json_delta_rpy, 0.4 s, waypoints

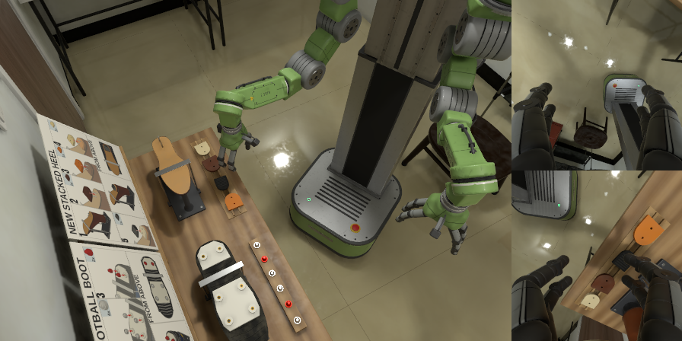R 447 -281 859, -1 0 -100, 99 16 0, 79, tips 18 -48 146, 18 48 147, -18 48 147, -18 -48 147. L 398 326 987, 0 0 -100, 0 -100 0, 126, tips 18 74 147, 18 -74 147, -18 -74 147, -18 74 147. Base. Camera 971 230 1922, -41 -34 -85, -60 80 -3

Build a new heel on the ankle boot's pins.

{"right": {"position": {"x": 21.3, "y": -87.4, "z": -48.0}, "rotation": {"roll": -0.1, "pitch": -0.3, "yaw": -30.6}, "grip": 0.64, "thumb": {"thumb_x": 0.0, "thumb_y": -0.1, "thumb_z": -0.1}, "index": {"index_x": 0.0, "index_y": 0.5, "index_z": -0.6}, "middle": {"middle_x": 0.0, "middle_y": 0.5, "middle_z": -0.7}, "ring": {"ring_x": 0.0, "ring_y": -0.4, "ring_z": 0.2}}, "left": {"position": {"x": 0.1, "y": -0.1, "z": -0.1}}, "base": {"forward": 0.0, "left": -0.1, "turn_left": 0.0}}
